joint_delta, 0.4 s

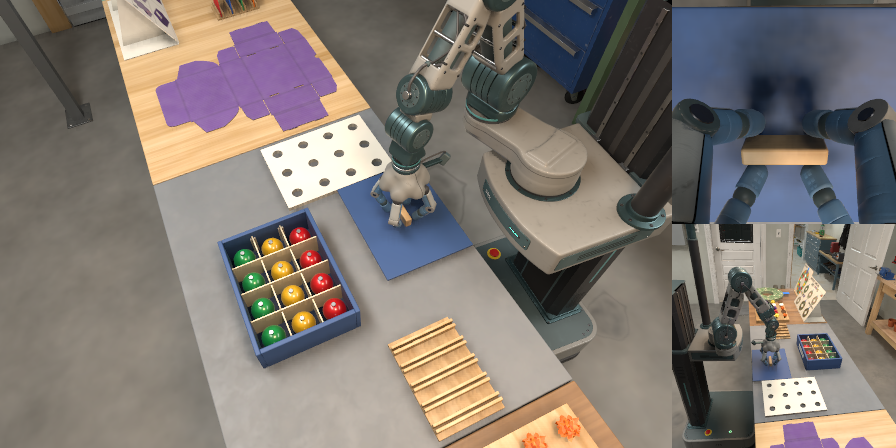R joints 70 -87 13 142 0 25 -32, 352 -83 33, 0 0 -100, 66 75 0, 51, tips 0 -35 157, 34 0 157, 0 35 157, -34 0 157. Torso joints 580. Base. Camera 662 509 931, -14 -56 -82, -94 33 -7

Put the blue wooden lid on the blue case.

R500500500500500500500488t500507500i494500500m500494500r508500500 B500500500
